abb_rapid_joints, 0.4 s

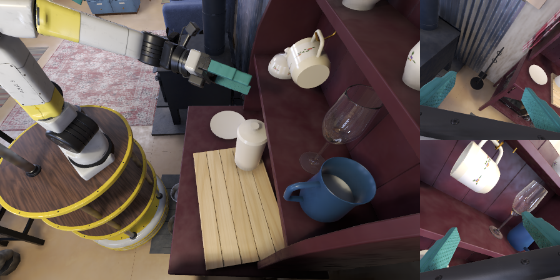R joints 68 -9 34 121 65 -41 73, 450 -602 417, 34 -93 -15, -55 -32 77, 104. L joints 13 -25 -11 112 34 68 125, 423 213 428, 60 -48 -64, -45 -86 22, 110. Camera 105 -823 751, 40 42 -82, 69 -72 -3
T_ROB_R: MoveAbsJ [68.2,-8.9,34.3,120.8,65.0,-40.5,73.2], vmax, fine, tool0;
T_ROB_R: g_MoveTo 104.0;
T_ROB_L: MoveAbsJ [12.6,-25.4,-11.3,112.4,33.8,67.9,125.0], vmax, fine, tool0;
T_ROB_L: g_MoveTo 110.0;

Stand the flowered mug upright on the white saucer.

T_ROB_R: MoveAbsJ [61.9,8.1,42.2,116.1,56.4,-73.2,65.6], vmax, fine, tool0;
T_ROB_L: MoveAbsJ [12.6,-25.5,-11.3,112.4,33.7,68.0,125.0], vmax, fine, tool0;
